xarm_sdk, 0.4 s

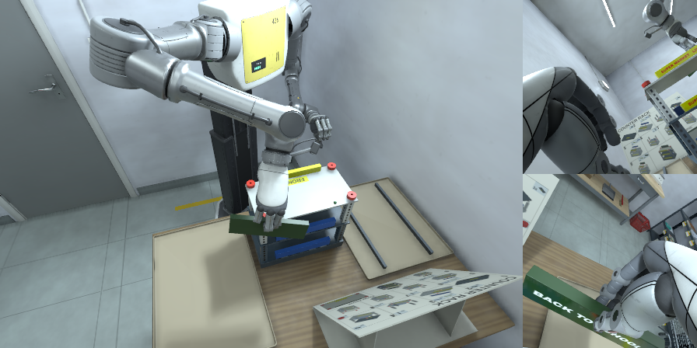R 563 -452 327, -15 -10 -98, 63 -77 -1, 8, tips 16 36 137, 27 60 136, 9 61 136, -11 43 72. L 369 80 163, 75 -52 -42, -34 24 -91, 19, tips 12 -8 134, 22 -42 120, 5 -43 116, -11 -41 115. Base. Camera 825 -733 871, -50 50 -71, 72 70 -2
right.set_servo_cartesian([563.0, -452.3, 327.5, -179.2, 10.3, 39.5])
right.set_gripper_position(63)
right.move_thumb(16.0, 36.5, 136.7)
right.move_index(26.6, 59.9, 136.2)
right.move_middle(9.4, 60.9, 136.4)
right.move_ring(-10.5, 43.4, 71.5)
left.set_servo_cartesian([369.3, 80.0, 162.8, -114.8, 0.2, -124.9])
left.set_gripper_position(152)
left.move_thumb(11.6, -7.9, 133.6)
left.move_index(21.7, -41.9, 119.7)
left.move_middle(5.4, -43.4, 116.2)
left.move_ring(-11.0, -41.1, 115.2)
base.move(0.0, 0.0, 0.0)

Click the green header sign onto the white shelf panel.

right.set_servo_cartesian([580.6, -355.9, 349.9, -177.1, 4.4, 54.3])
right.set_gripper_position(0)
right.move_thumb(23.0, 72.7, 122.6)
right.move_index(22.5, 44.1, 129.7)
right.move_middle(5.2, 42.6, 126.4)
right.move_ring(-10.6, 43.8, 71.2)
left.set_servo_cartesian([369.4, 80.2, 162.8, -114.7, 0.2, -124.9])
left.move_thumb(11.3, -7.8, 133.5)
left.move_index(21.5, -41.6, 119.9)
left.move_middle(5.4, -43.3, 116.1)
left.move_ring(-11.0, -41.0, 115.2)
base.move(0.0, -0.1, 0.0)
